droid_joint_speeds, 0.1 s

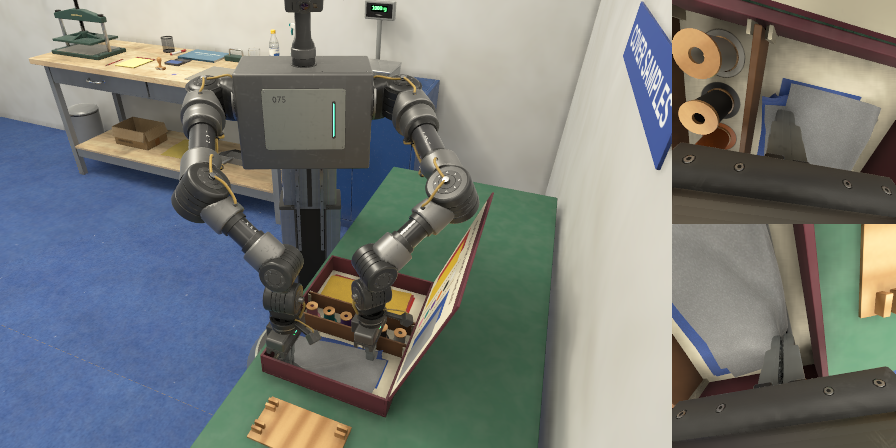R joints 81 -3 -125 66 -54 5 98, 537 -42 829, 0 1 -100, 91 -41 0, 2. L joints 78 15 -117 81 -60 -8 42, 518 162 821, 1 3 -100, 91 -41 0, 0. Torso joints 839. Base. Camera 1319 52 1752, -83 2 -56, 2 100 0

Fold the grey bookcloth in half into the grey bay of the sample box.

[0.00, 0.01, 0.00, 0.01, 0.00, -0.01, 0.00, 0.96, 0.06, 0.03, 0.03, 0.11, -0.06, -0.01, 0.06, 1.00, 0.001, 0.000, 0.000, 0.00]
